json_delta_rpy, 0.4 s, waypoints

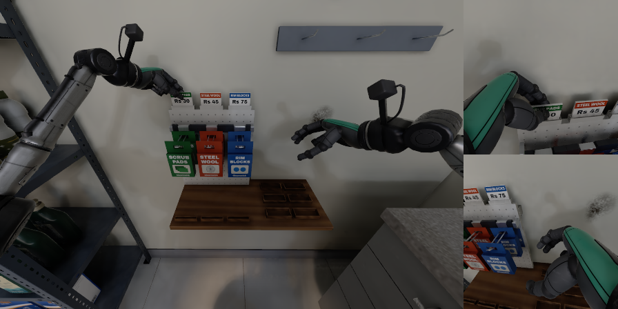R 546 -183 303, 20 69 -70, 98 -15 14, 60, tips 15 10 124, 23 85 125, 7 84 125, -10 40 66, -21 39 59. L 724 172 399, 31 -64 -70, -95 -17 -26, 0, tips 15 -39 124, 23 -53 125, 6 -54 125, -10 -43 56, -22 -42 51. Base. Head 0 22. Camera 174 0 516, 84 0 -54, 0 -100 0

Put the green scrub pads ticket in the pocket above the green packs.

{"right": {"position": {"x": 0.2, "y": 0.1, "z": -0.1}, "grip": 0.63, "thumb": {"thumb_x": 0.1, "thumb_y": 0.1, "thumb_z": 0.0}, "index": {"index_x": 0.0, "index_y": 0.2, "index_z": 0.0}, "middle": {"middle_x": -0.7, "middle_y": 0.6, "middle_z": 0.0}, "ring": {"ring_x": 0.0, "ring_y": 0.1, "ring_z": 0.2}, "little": {"little_x": 0.3, "little_y": 0.0, "little_z": 0.0}}, "left": {"position": {"x": 2.0, "y": -0.3, "z": -3.4}, "rotation": {"roll": -0.3, "pitch": -3.0, "yaw": 5.5}, "thumb": {"thumb_x": 1.4, "thumb_y": -12.9, "thumb_z": -5.2}, "index": {"index_x": -1.5, "index_y": 6.8, "index_z": -2.8}, "middle": {"middle_x": -0.3, "middle_y": 5.4, "middle_z": -2.9}, "ring": {"ring_x": -0.1, "ring_y": -0.3, "ring_z": -0.1}, "little": {"little_x": 0.4, "little_y": 0.0, "little_z": -0.1}}, "base": {"forward": 0.2, "left": 0.0, "turn_left": 0.0}}
